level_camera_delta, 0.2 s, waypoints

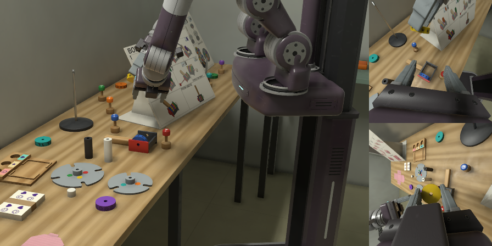R -146 429 1511, -48 69 -55, -3 61 79, 49. L -95 460 1404, -16 67 72, 99 13 10, 69. Base. Camera 643, 1 36 93, 100 -2 0

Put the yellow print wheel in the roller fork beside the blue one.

R523540470494493504496 L500500500 B500500500
